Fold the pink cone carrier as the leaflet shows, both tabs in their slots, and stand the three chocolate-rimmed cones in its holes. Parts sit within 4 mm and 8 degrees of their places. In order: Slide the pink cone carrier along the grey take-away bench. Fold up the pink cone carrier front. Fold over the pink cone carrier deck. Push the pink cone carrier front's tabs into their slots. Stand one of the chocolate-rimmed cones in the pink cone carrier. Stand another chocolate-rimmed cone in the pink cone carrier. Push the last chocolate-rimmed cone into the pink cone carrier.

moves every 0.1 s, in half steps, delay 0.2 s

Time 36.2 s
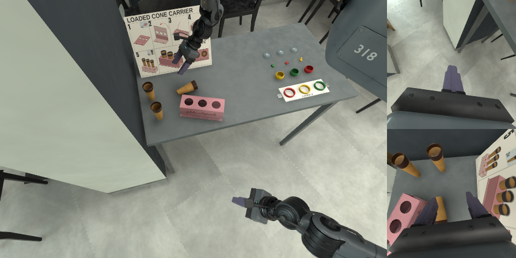C565 R476684415444578474460501591069e506557422 L536690258446582519533500594000e633607203

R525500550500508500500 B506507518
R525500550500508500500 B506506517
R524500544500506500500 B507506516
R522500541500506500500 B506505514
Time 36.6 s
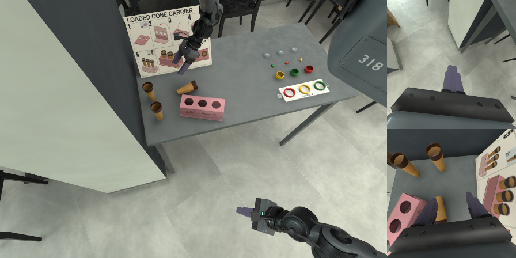C565 R476684415444579475460501592069e502560412 L540690250445582516527500596000e640607201

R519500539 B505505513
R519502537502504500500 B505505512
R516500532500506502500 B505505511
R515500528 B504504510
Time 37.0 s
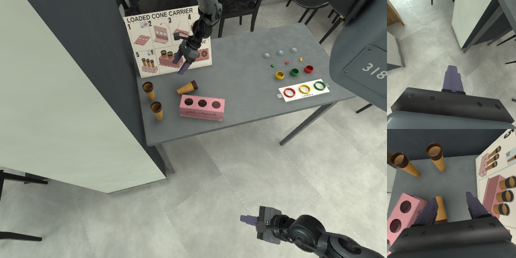C565 R476684415444579474459501591069e499564405 L542690244444582513523500597000e644607199

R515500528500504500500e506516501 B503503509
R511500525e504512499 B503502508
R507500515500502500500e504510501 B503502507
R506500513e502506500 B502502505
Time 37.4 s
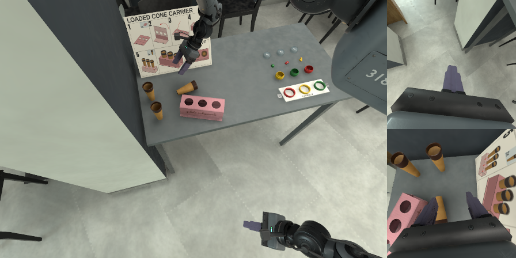C565 R476684415444578474460501592069e498567400 L544690240444582512520500598000e648607197

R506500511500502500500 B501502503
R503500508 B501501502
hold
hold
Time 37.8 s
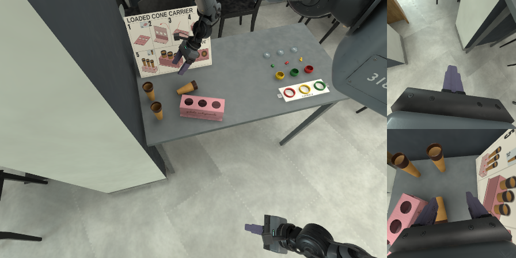C565 R476684415444579474460501591069e497569396 L545690237444582511519500598000e650607197

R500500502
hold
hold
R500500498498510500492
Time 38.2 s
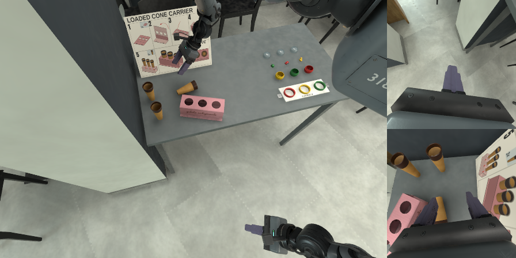C565 R476684415444579474460501591069e497569396 L545690237444582511519500598000e650607197

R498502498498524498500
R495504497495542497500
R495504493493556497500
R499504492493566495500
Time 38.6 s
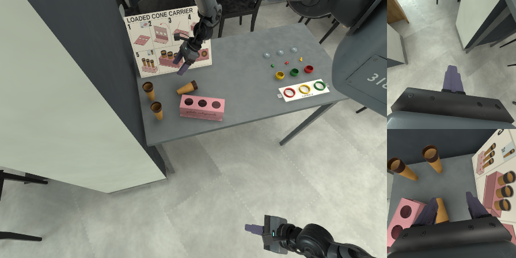C565 R476685415441579481472503596069e496568396 L545690237444582511519500598000e650607197

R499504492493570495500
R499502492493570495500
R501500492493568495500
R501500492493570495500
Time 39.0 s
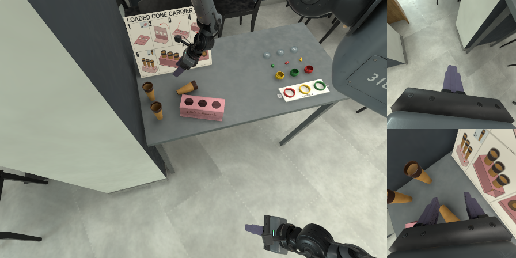C565 R475686413440580507523509597061e493561395 L545690237444582511519500598000e650607197

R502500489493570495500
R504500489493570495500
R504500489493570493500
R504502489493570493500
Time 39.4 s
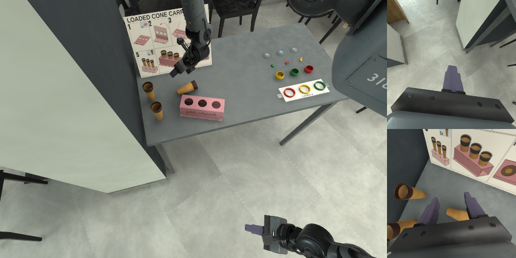C565 R476686411453583531569513571061e490552393 L545690237444582511519500598000e650607197

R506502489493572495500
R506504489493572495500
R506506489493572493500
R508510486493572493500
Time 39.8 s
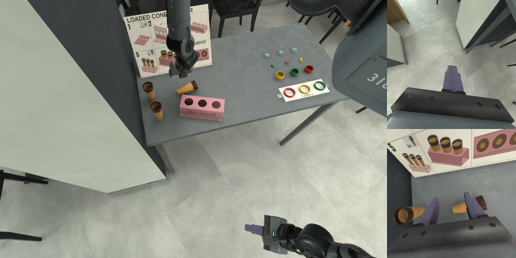C565 R477686408476586545596514525061e489549392 L545690237444582511519500598000e650607197

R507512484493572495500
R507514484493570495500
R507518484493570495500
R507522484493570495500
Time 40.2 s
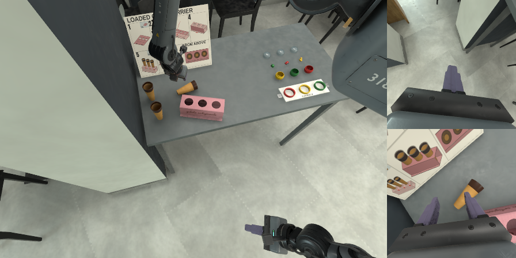C565 R478688405504589545595510471061e488553390 L545690237444582511519500598000e650607197

R507526484491570496500
R506528487491566496500
R504528489493560495500
R502524489495546497500
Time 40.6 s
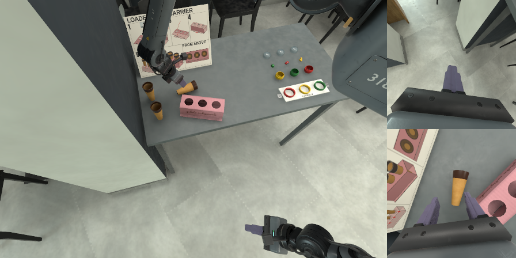C565 R480693402528591530566504425061e487559388 L545690237444582511519500598000e650607197

R501516494498528498500
R502506498498512500500
hold
R498500502500500500500
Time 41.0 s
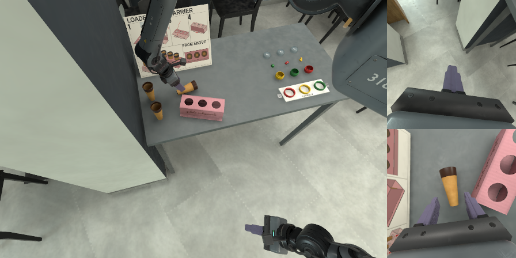C565 R480698400537591517541500409061e487566387 L545690237444582511519500598000e650607197

hold
R500500500
hold
hold
hold
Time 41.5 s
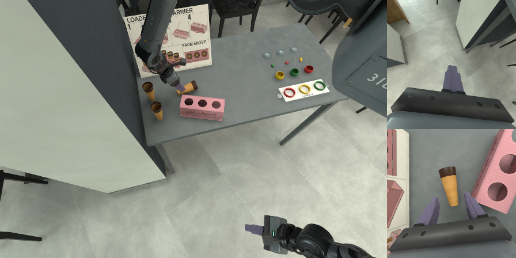C565 R480698400537591517541500409061e487566387 L545690237444582511519500598000e650607197

R500498502
hold
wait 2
R504508499500500500494
R508518501500498500500
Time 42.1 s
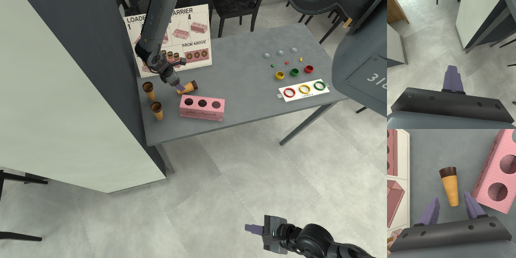C565 R480697400537591517541500409061e487566387 L545690237444582511519500598000e650607197

R513528504
R516536507500498500500
R518540507e502532487
R518542507
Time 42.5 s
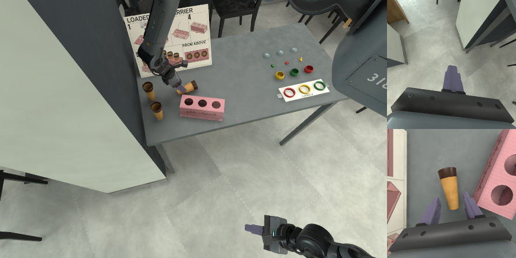C565 R482702401537591517542500409055e488569386 L545690237444582511519500598000e650607197

R513536506
R514528508
R507518505
R502510502
